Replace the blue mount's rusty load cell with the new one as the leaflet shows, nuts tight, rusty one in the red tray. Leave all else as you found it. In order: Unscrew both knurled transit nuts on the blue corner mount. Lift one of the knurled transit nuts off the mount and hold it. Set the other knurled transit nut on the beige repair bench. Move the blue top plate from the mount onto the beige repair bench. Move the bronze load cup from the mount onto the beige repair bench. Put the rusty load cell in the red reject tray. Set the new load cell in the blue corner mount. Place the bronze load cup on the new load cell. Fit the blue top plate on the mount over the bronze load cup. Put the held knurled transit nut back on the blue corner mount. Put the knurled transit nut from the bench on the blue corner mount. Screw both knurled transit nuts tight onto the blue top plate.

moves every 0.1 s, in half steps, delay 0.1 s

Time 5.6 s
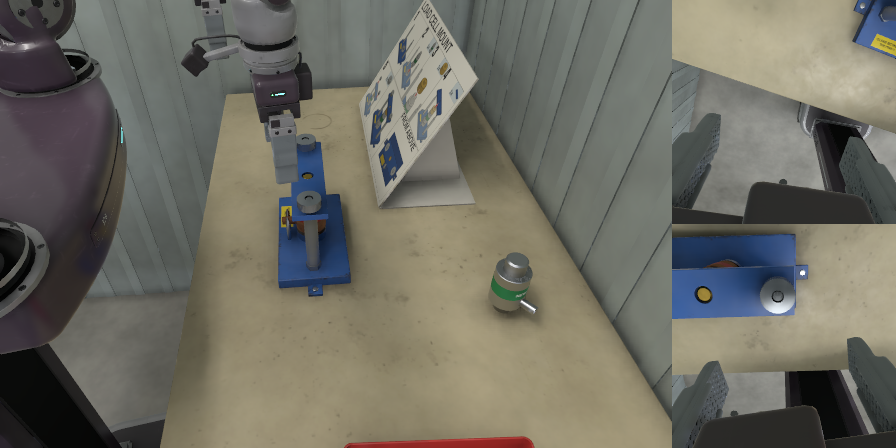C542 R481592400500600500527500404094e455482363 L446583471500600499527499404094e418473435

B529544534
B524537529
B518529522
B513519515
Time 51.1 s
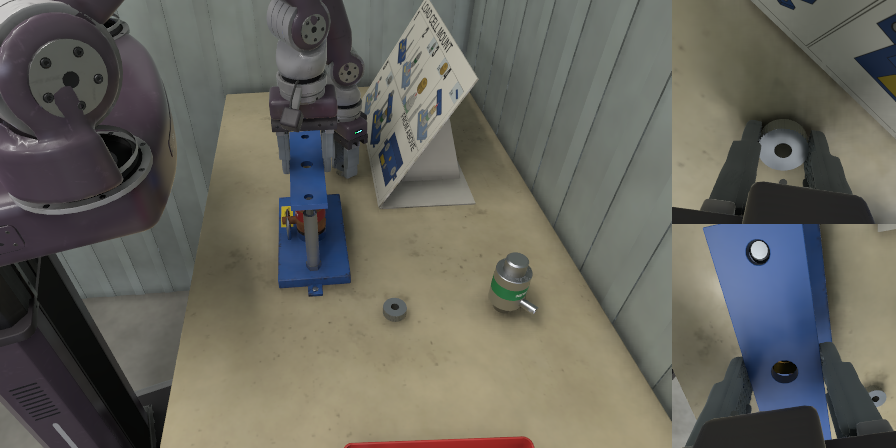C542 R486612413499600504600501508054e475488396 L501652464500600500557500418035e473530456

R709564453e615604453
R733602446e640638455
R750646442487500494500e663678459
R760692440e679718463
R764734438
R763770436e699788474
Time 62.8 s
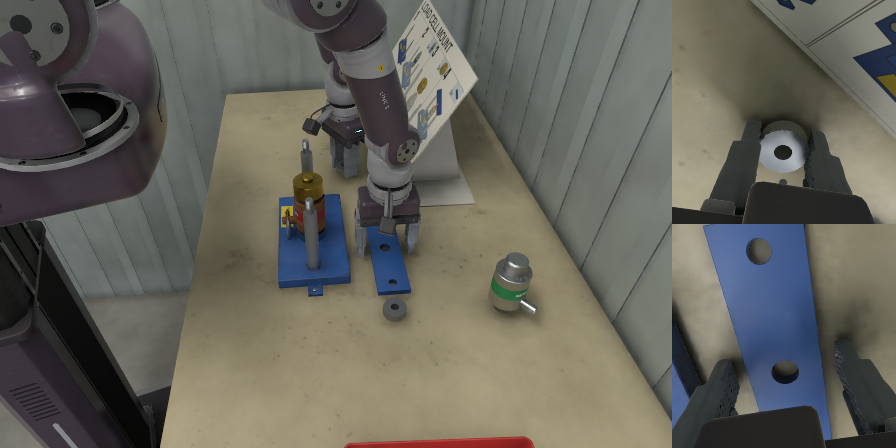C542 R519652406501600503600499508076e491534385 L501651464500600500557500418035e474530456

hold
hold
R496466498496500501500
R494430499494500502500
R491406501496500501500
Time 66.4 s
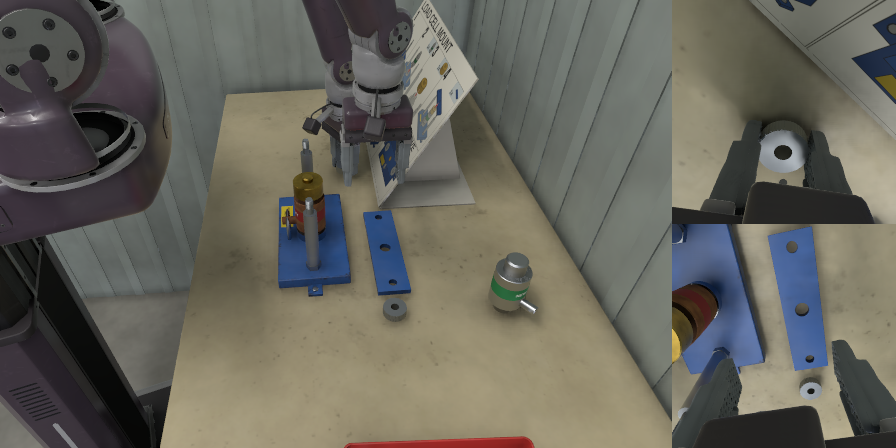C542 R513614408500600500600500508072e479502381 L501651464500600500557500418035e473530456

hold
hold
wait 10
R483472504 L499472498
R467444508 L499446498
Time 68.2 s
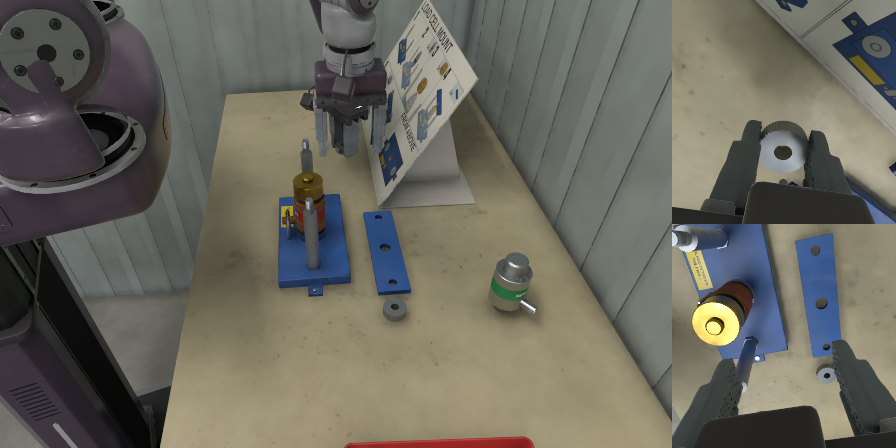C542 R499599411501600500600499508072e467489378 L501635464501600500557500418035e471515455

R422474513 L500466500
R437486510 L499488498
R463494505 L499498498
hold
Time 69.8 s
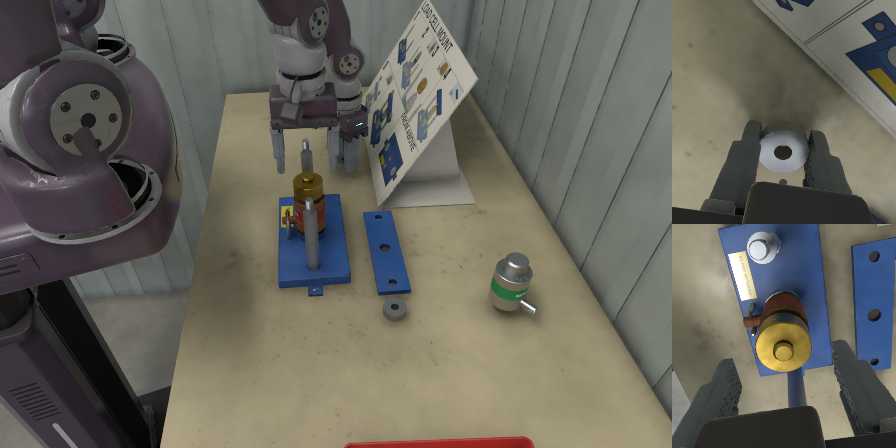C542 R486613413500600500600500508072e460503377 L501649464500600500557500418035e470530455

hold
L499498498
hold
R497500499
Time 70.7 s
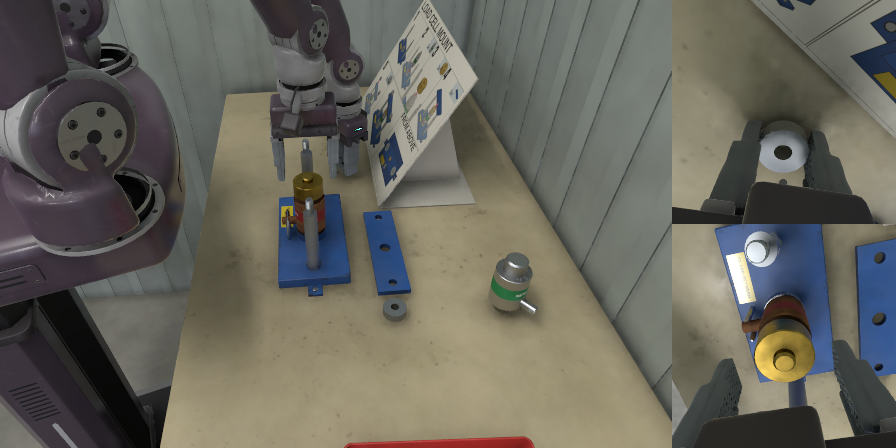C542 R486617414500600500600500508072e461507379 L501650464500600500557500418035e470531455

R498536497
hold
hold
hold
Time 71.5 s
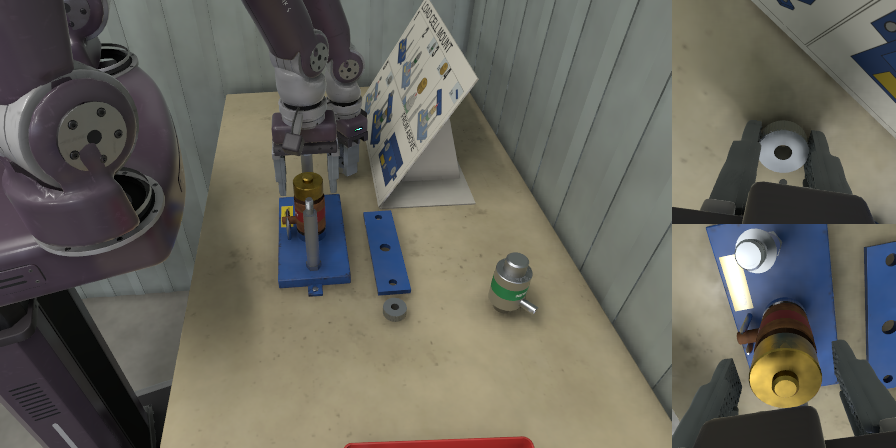C542 R486623413500600500600500508050e462510381 L501650464500600500557500418035e470531455

hold
hold
hold
R499474498
R499448496
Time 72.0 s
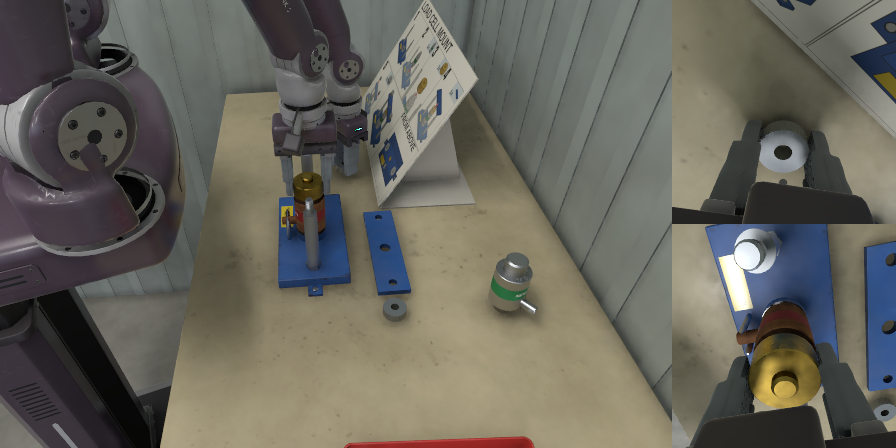C542 R486622413500600500600500508050e461509380 L501650464500600500557500418035e470531455

R504428481
R508424458
R516444430
R521472405
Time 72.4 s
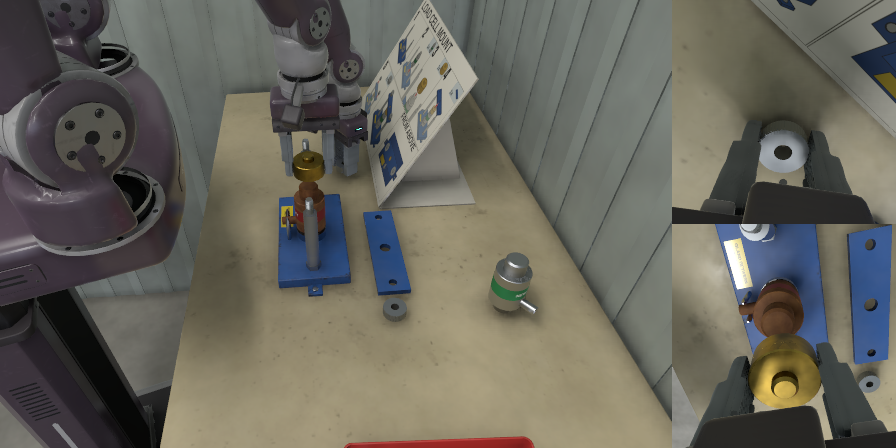C542 R488608405500600501600500508050e457499370 L501650464500600500557500418035e470531455

R526490394
R526498391
R522514396
R521534405
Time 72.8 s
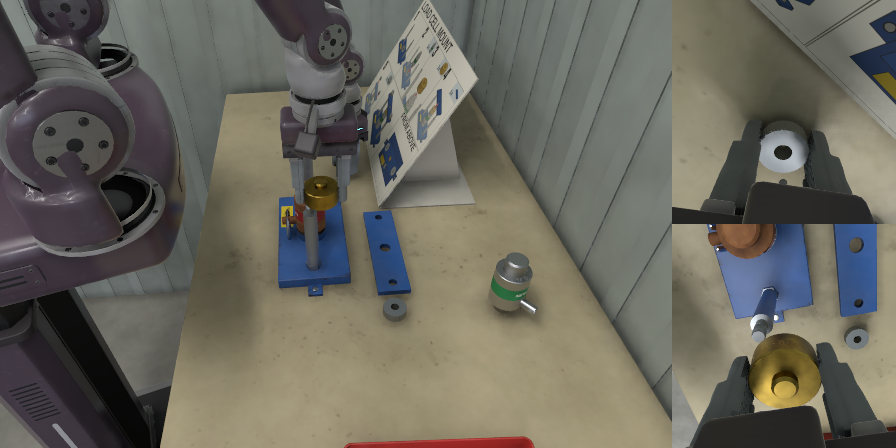C542 R494608386499600501600500508050e457497362 L501650464500600500557500418035e470531455

R515562425
R507586450
R503600476
R499604491
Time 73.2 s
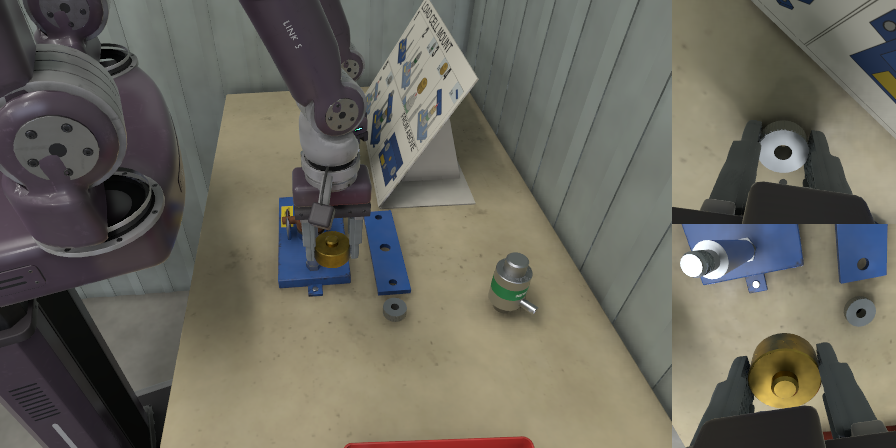C542 R497626372499600500600501508050e469507360 L501650464500600500557500418035e470531455

R498604497
R496598498
R496578498
R496554498
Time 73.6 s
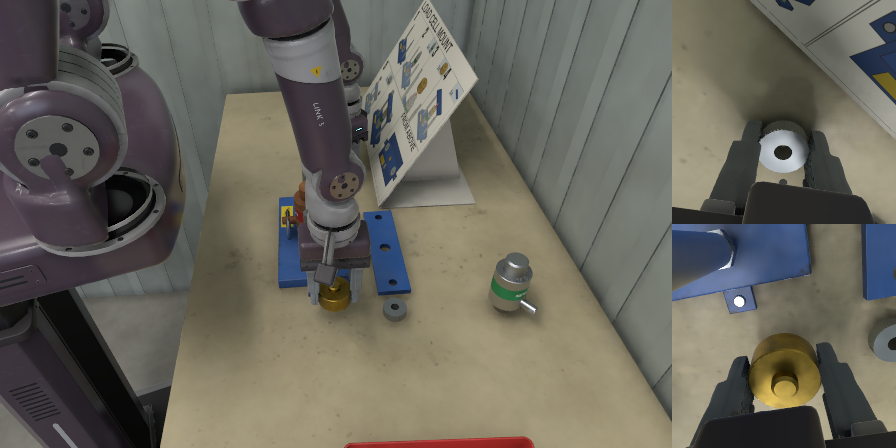C542 R497647372499600500600501508050e479523364 L501650464500600500557500418035e470531455

R497532499
R497518499502500499522
R497506499
R497500499
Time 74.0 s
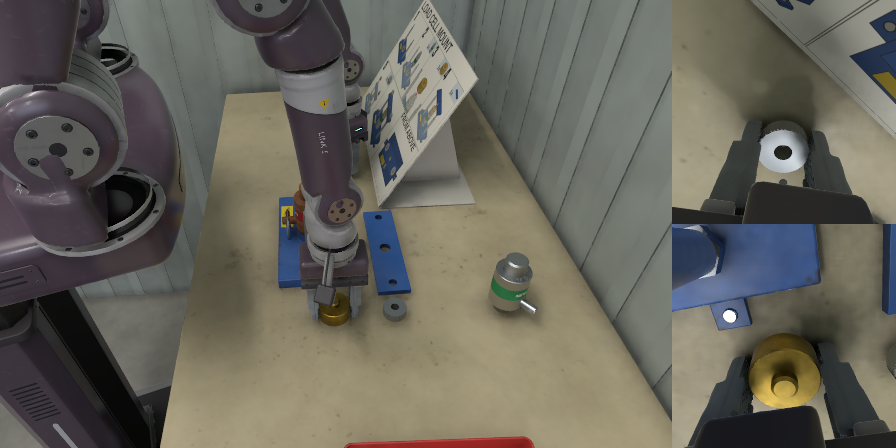C542 R497652372500600500600500508072e481527365 L501650464500600500557500418035e470531455

hold
hold
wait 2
R499466498
R498430501
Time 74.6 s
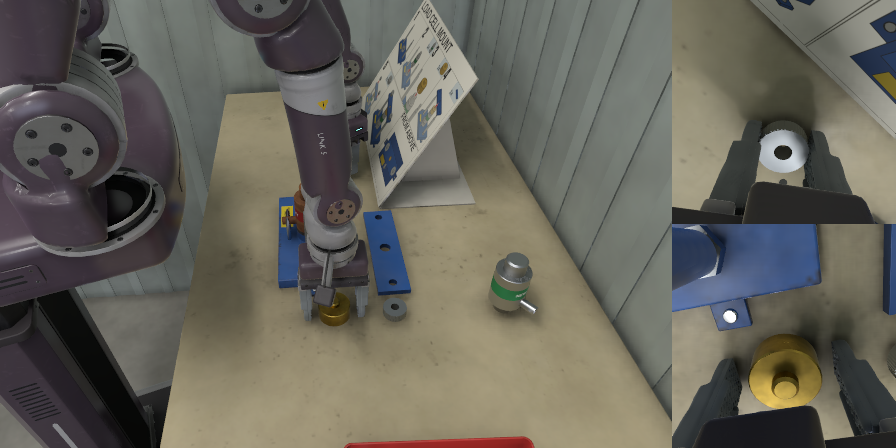C542 R497650372500600500600500508072e480525364 L501650464500600500557500418035e470531455

R496406515
R490400533498500501503
R485414560
R479436584
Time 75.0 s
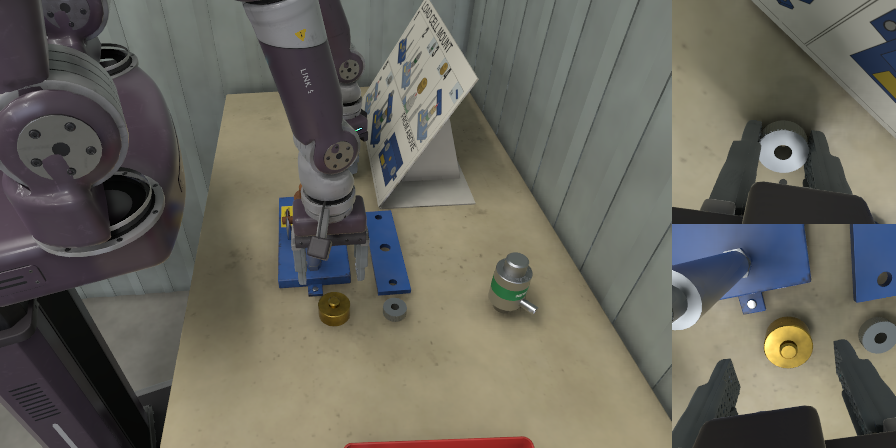C542 R496632376501600500600499508075e473512364 L501650464500600500557500418035e470531455

R474454599e474472548 Le499500498
R473464607
R472470610
R471478605
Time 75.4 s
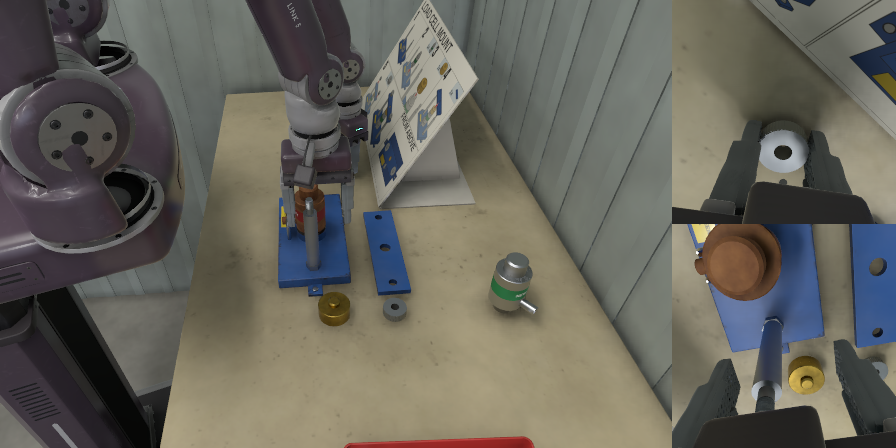C542 R490622400500600499600500508075e465505375 L501650464500600500557500418035e470531455

R478508582
R483542554
R490558525
R496554508502498499500
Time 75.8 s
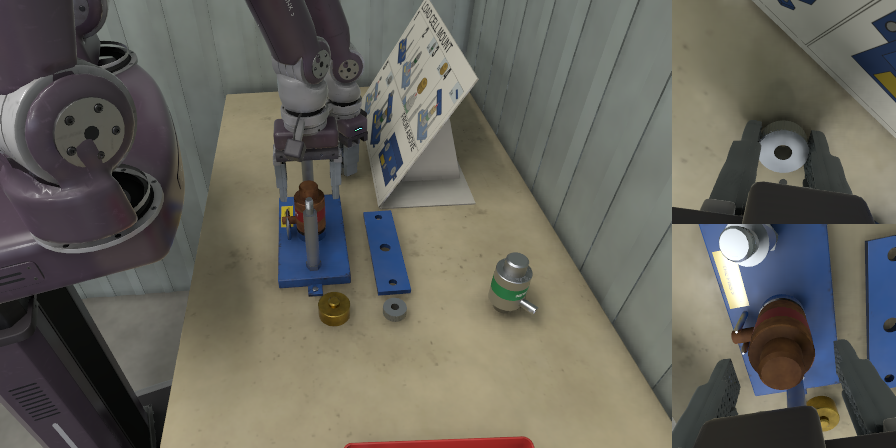C542 R486627413500600499600500508075e464509383 L501650464500600500557500418035e470531455

R497532499
hold
hold
hold
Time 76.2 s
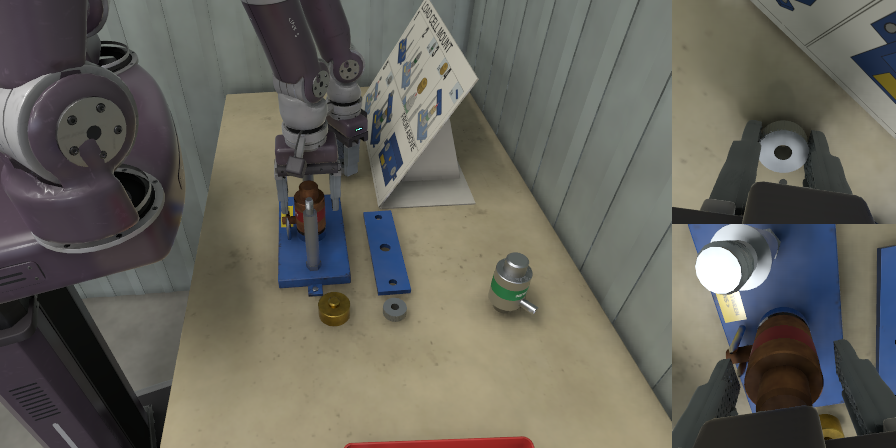C542 R486633413500600499600500509075e466515386 L501650464500600500557500418035e470531455

hold
R499498498500500500460
R499498498500500500460
R497498499500500500471
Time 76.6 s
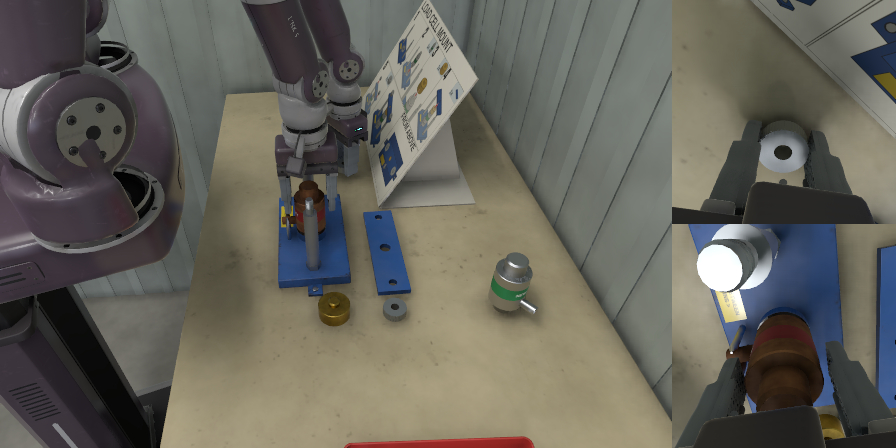C542 R486633413500600500600500509052e466515386 L501650464500600500557500418035e470531455

hold
hold
hold
R500474500
R502450499
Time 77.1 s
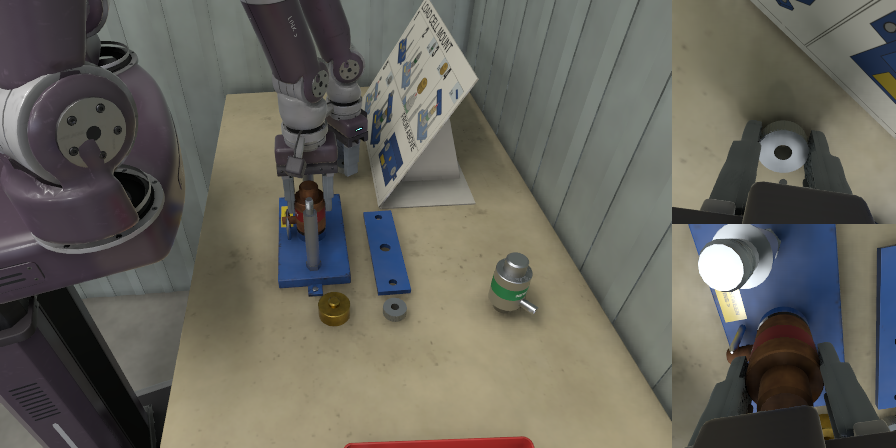C542 R486633413500600499600500509051e466515386 L501650464500600500557500418035e470531455

R516430492
R534422480502502499500
R563444465
R588476451
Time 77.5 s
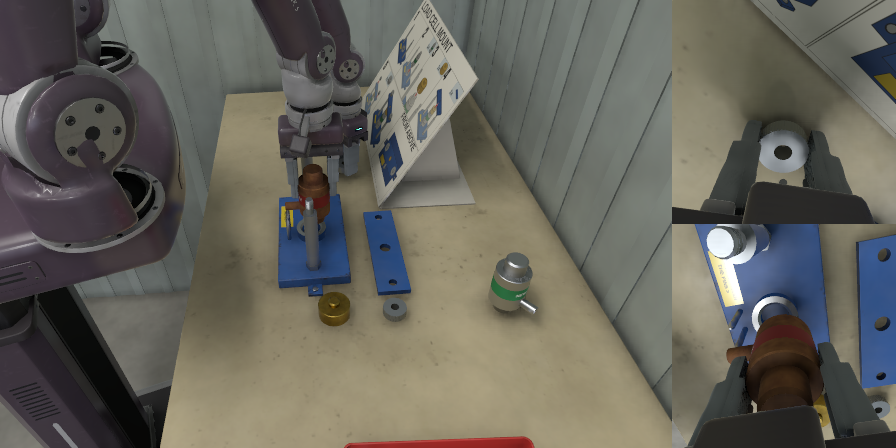C542 R491620410500600500600500508051e466506379 L501650464500600500557500418035e470531455

R598496445
R602494444
R591492435
R582492424501502497500
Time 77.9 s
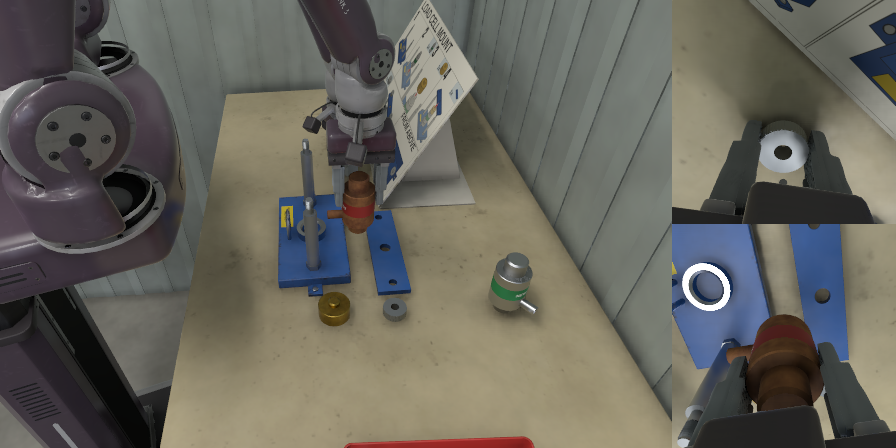C542 R512620399499600500600501508051e478509373 L501650464500600500557500418035e470531455

R562492409
R540492397e521506445
R516492391500502500500
R500492387
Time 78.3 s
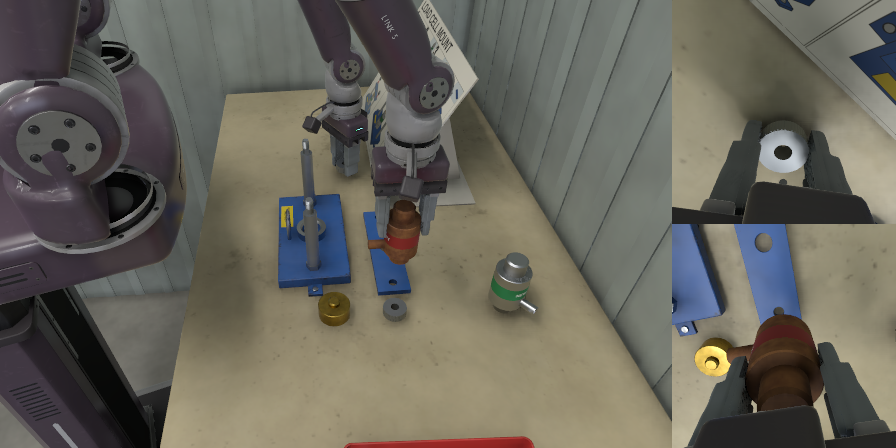C542 R523621382500600500600500507051e482509365 L501650464500600500557500418035e470531455

R491490386
R487492386
R490490387
R490490387
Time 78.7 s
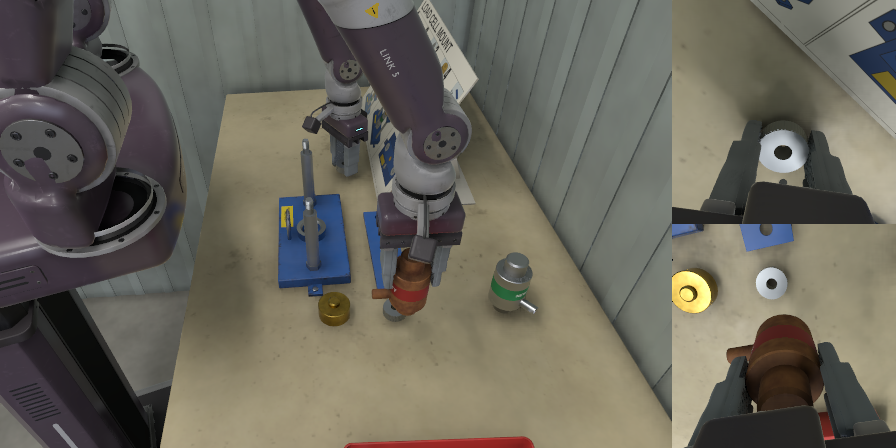C542 R522621355499600500600501507051e482507349 L501650464500600500557500418035e470531455

R487492386499502498500
R487492386
R487492386
R490490387
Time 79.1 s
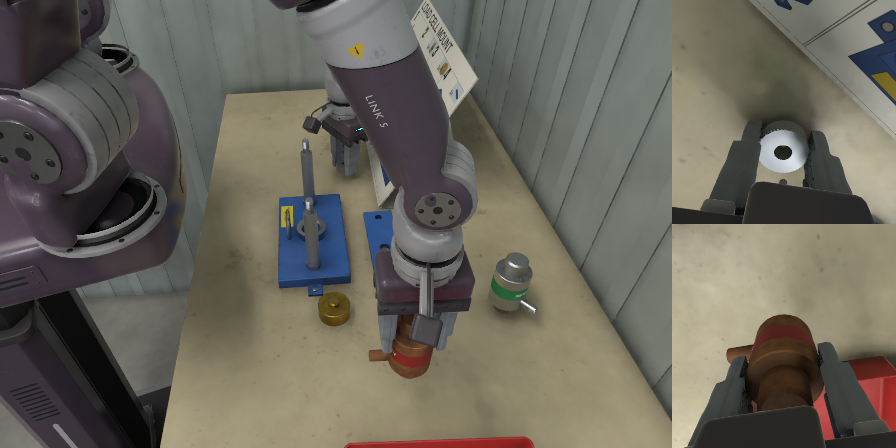C542 R521622333500600500600500506051e481507340 L501650464500600500557500418035e470531455

R490490387500502500500
R488490388
R489492397
R492490412
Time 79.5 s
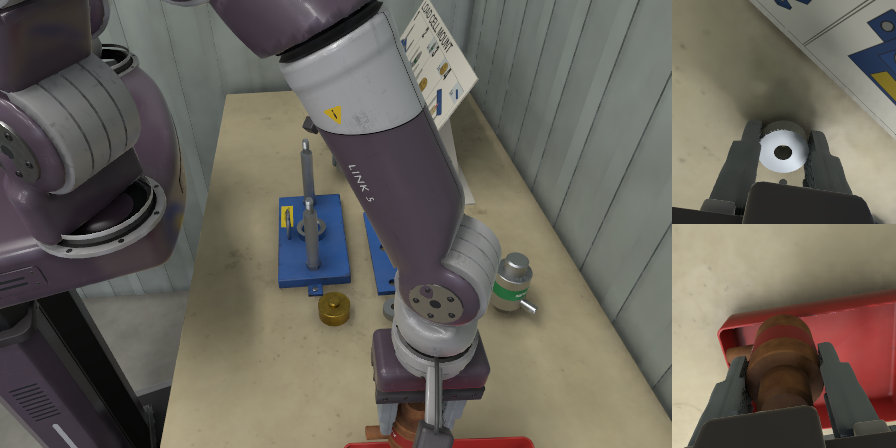C542 R518622306499600501600501505051e481510324 L501650464500600500557500418035e470531455

R493488447
R497488481
hold
hold
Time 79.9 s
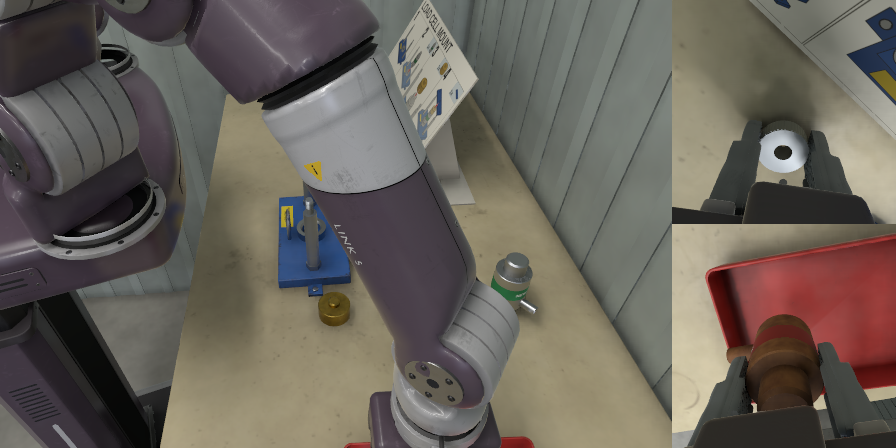C542 R518622297499600500600501505051e480511320 L501650464500600500557500418035e470531455

hold
hold
R497518499
R497544502
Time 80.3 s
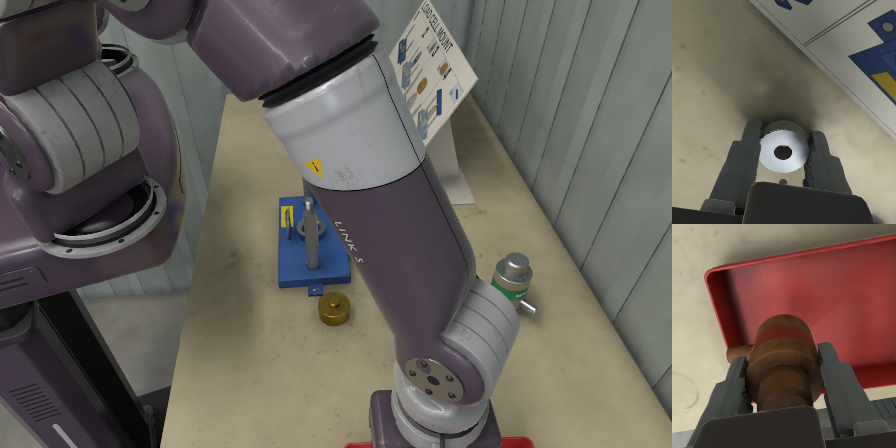C542 R518622297499600500600501505051e480511320 L501650464500600500557500418035e470531455

R495556503
R498548501
R497532502
R495520503499500498522
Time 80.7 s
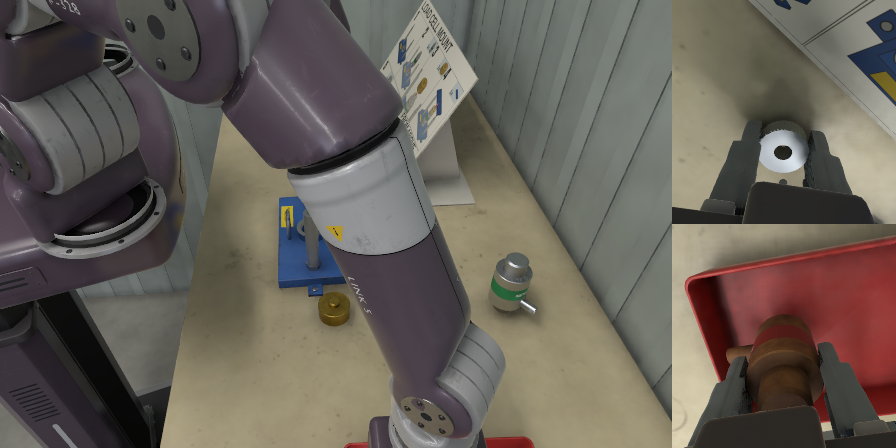C542 R518634297499600500600501505051e485520317 L501650464500600500557500418035e470531455

R496506501
hold
hold
R498500501e495506503 Le501500502
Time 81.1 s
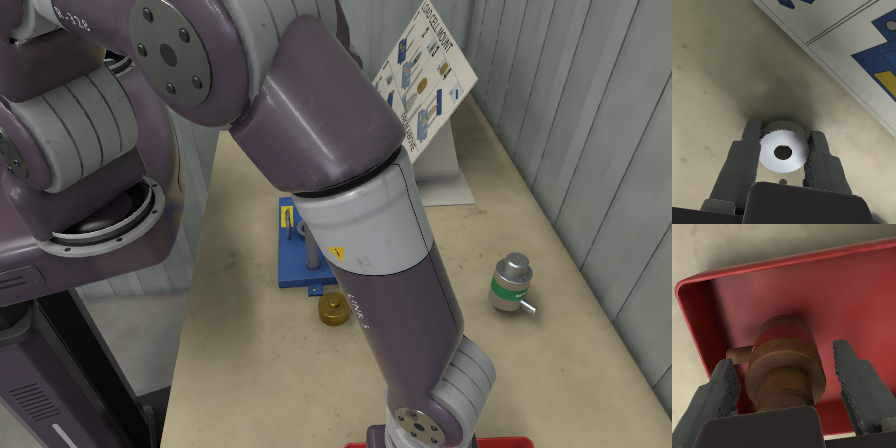C542 R518637297500600500600500505073e486522317 L501650464500600500557500418035e470531455

hold
hold
hold
hold
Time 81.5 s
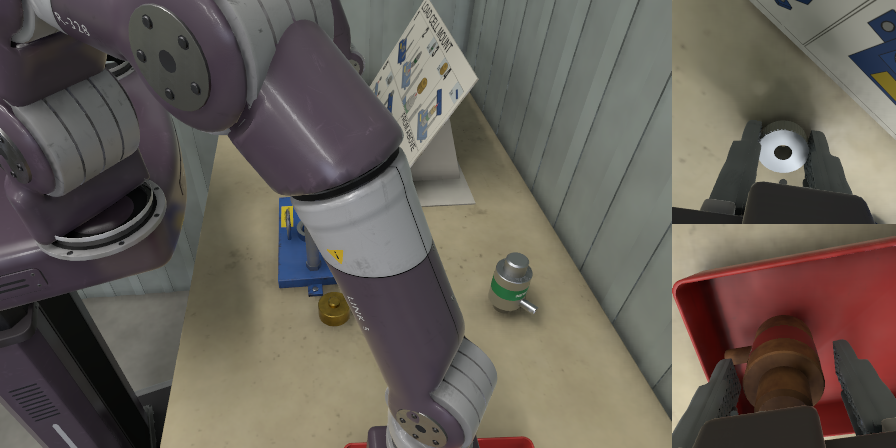C542 R518637297500600500600500505073e485523317 L501650464500600500557500418035e470531455

hold
hold
R497498502
R498498504
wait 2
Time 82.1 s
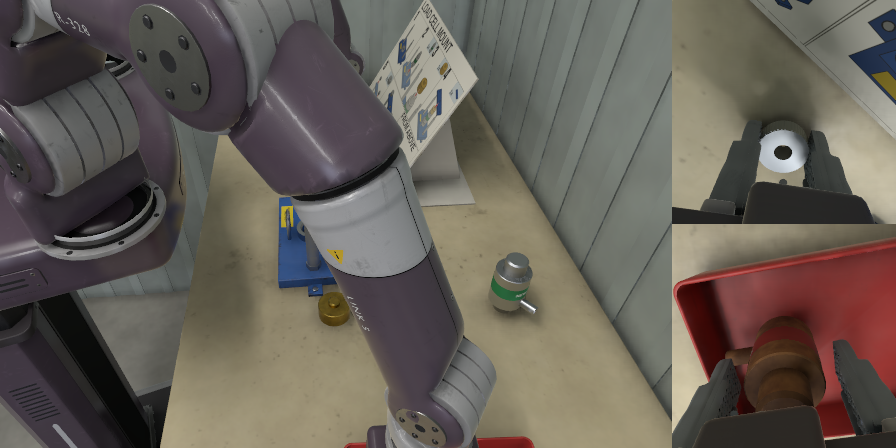C542 R518638297500600500600500505073e485523317 L501650464500600500557500418035e470531455

hold
R497464499
R498432501
R502414506
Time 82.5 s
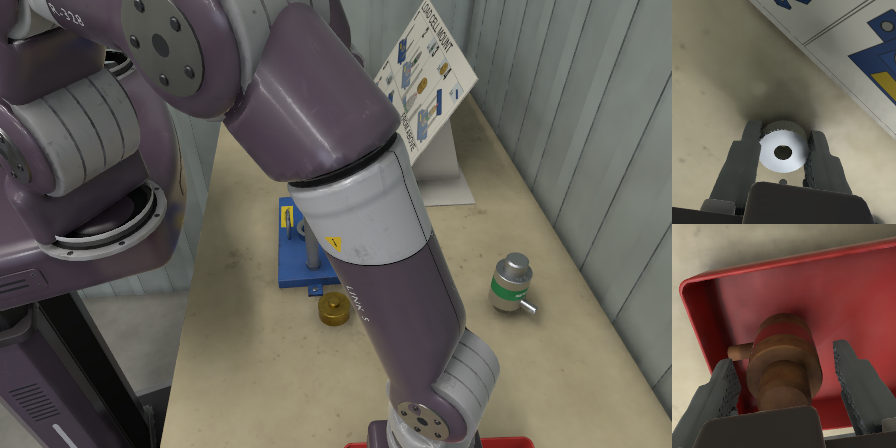C542 R518633297500600500600500505073e484521318 L501650464500600500557500418035e470531455

R508414519
R525434546
R546460573501502502500
R557480587
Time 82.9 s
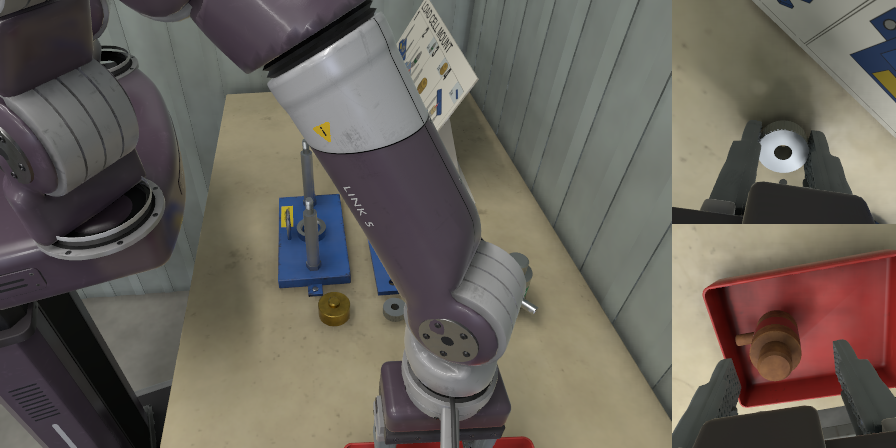C542 R523618306500600499600500504073e481509326 L501650464500600500557500418035e470531455

R560488590
R558492591502502499500
R556490592
R556490592
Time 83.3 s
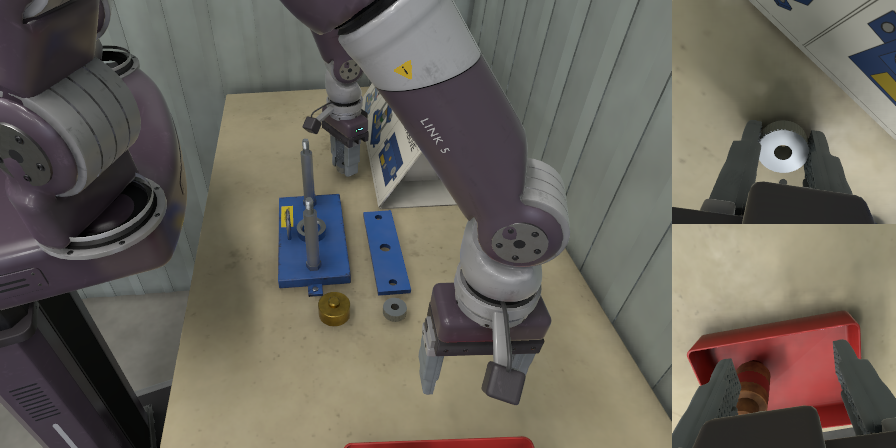C542 R535616323500600499600501503073e486510333 L501650464500600500557500418035e470531455

R559490593
R559492593
R559490593502502499500
R559490593
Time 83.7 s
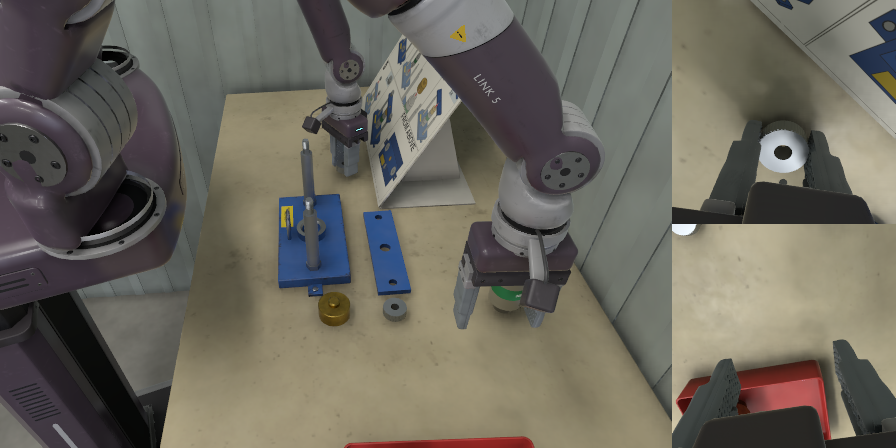C542 R547615342499600500600501503073e493513343 L501650464500600500557500418035e470531455

R559492593
R558494591e542528549 Le499502498
R556502588501500497500
R540524564501502497500
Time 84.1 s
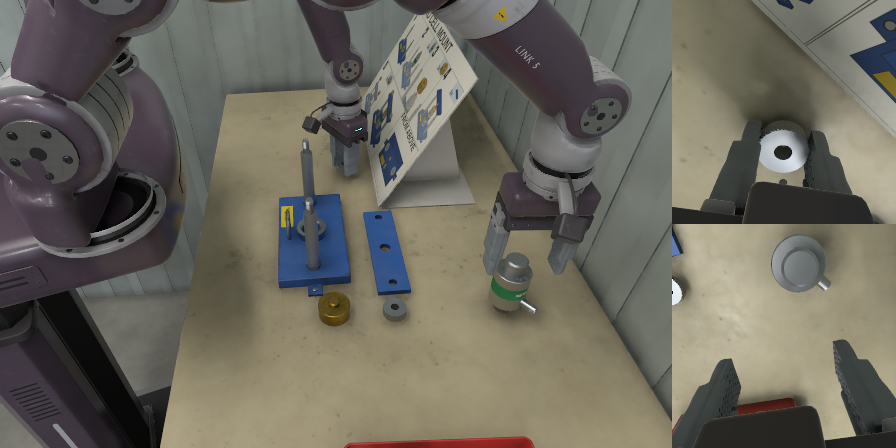C542 R561613364499600500600501502073e502520356 L501650464500600500557500418035e470531455

R521542539
R508530516
R501510504
hold
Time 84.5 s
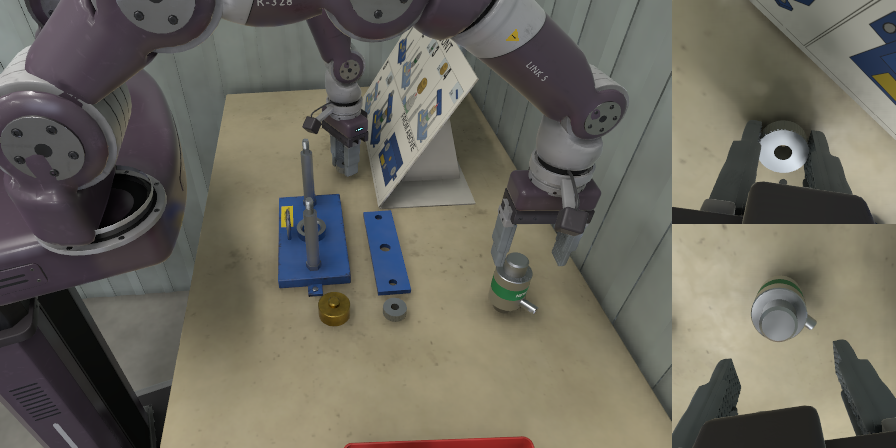C542 R564620368500600500600500501073e505526359 L501650464500600500557500418035e469531455

hold
R497524517500496500500
R497548531500492500500
R498558530500492500500
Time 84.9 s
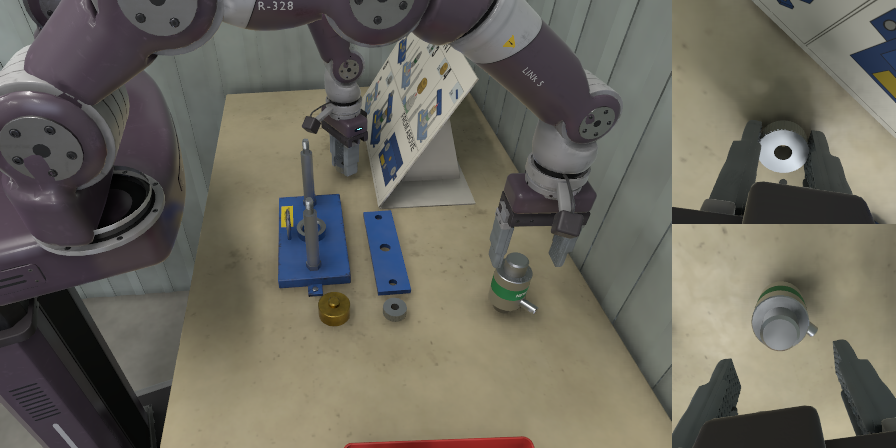C542 R563625372499600500600501504073e506530361 L501650464500600500557500418035e469531455

R499554520
R497550509502498499500
R497542502
R496526498
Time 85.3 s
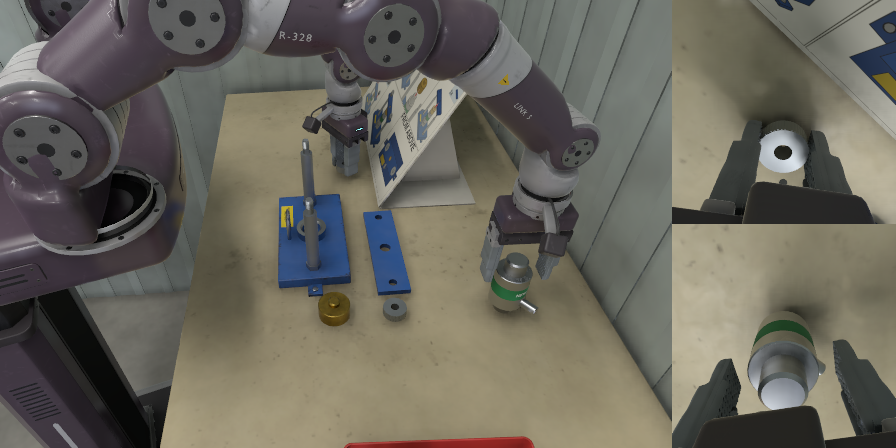C542 R564635374499600500600501506073e508537362 L501650464500600500557500418035e469531455

R497508499
hold
R498496501499500498460
hold
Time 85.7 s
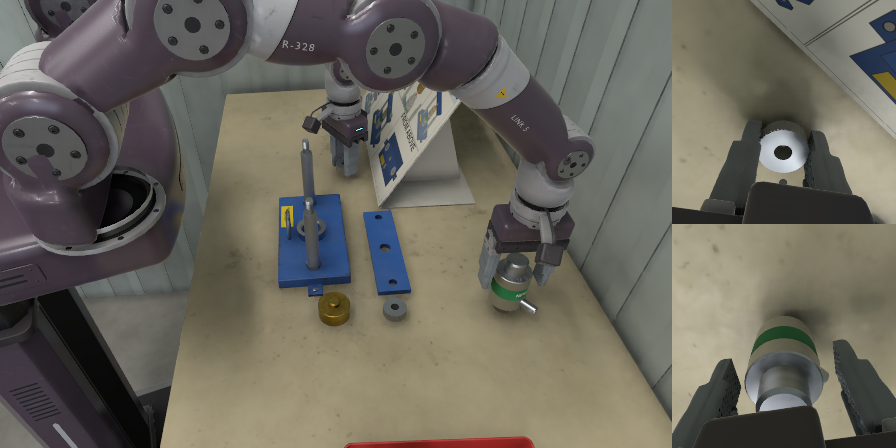C542 R564637374500600500600500506062e508539362 L501650464500600500557500418035e469531455

hold
hold
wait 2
R492470503500520500500
R481444508500542500500
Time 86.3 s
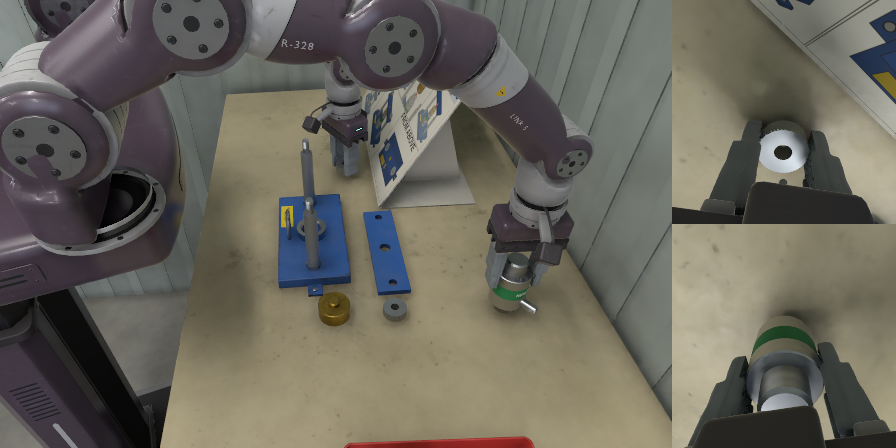C542 R563637374500600500600500505051e508539362 L501650464500600500557500418035e469531455

R456438524501560497500
R424448538500572500500
R408464546498576501500
R408476549498576501500
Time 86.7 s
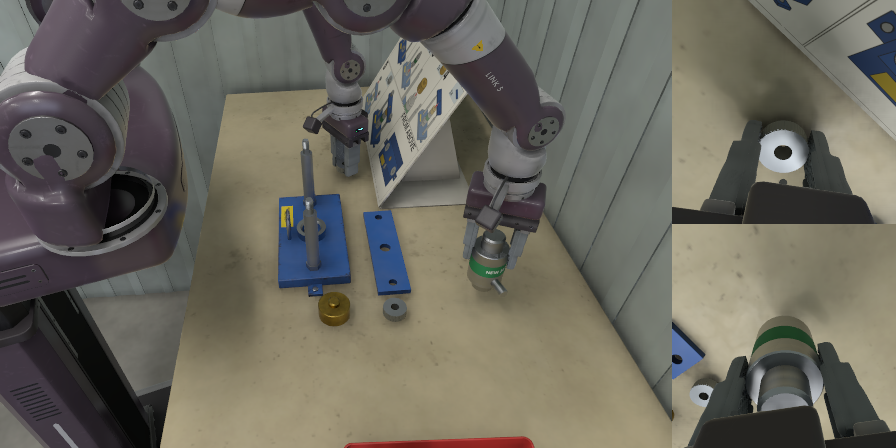C542 R550628381501600500588499453051e500524366 L501650464500600500557500418035e469531455

R408486549501576502500
R409486548501576502500
R407484547500574500500
R404484547500574500500
